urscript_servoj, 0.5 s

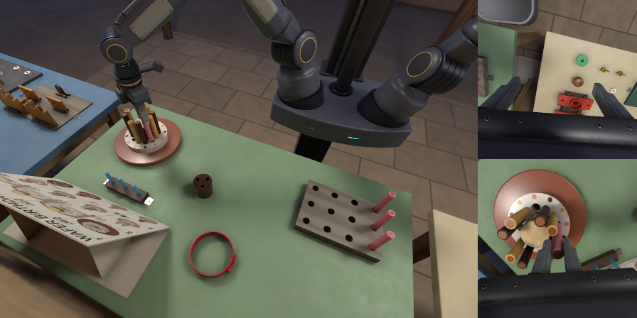R joints 37 30 -22 79 0 56 -22, 349 -607 155, 1 0 -100, 54 84 0, 17. L joints 17 3 -15 104 -18 64 -25, 330 438 265, 0 0 -100, 0 100 0, 110. Torso joints 579. Base. Camera 813 -168 659, -61 -16 -78, -28 96 3
servoj([0.6398, 0.5175, -0.3866, 1.3840, -0.0077, 0.9785, -0.3823]) # right
rq_move(215) # right
servoj([0.2936, 0.0451, -0.2553, 1.8152, -0.3190, 1.1169, -0.4304]) # left
rq_move(0) # left
set_torso([0.579])
set_base([0.000, 0.000, 0.0000])

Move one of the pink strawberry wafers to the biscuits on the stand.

servoj([0.6545, 0.5467, -0.3808, 1.3965, 0.0018, 0.9366, -0.3898]) # right
rq_move(222) # right
set_base([0.000, 0.000, -0.0002])
